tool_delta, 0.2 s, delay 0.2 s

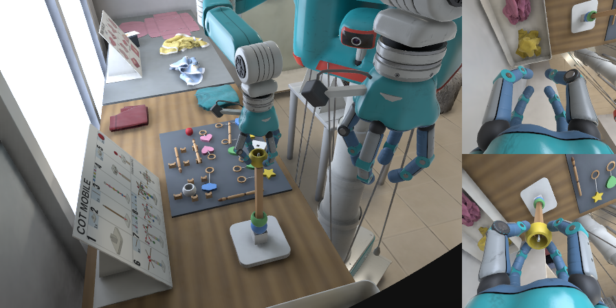R 35 461 574, 0 100 -1, 85 0 53, 40, tips 0 -27 122, 26 0 123, 0 26 123, -27 0 122. L 164 276 313, 0 100 0, -73 0 68, 30, tips 0 22 123, 22 0 123, 0 -22 123, -22 0 123. Base. Camera 771, -4 62 78, 100 6 0

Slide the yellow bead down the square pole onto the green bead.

R500501531500500500485t500502499i498499499m499498500r503499499 L500500500500500500501i500500500m500500500r500500500 B500500500
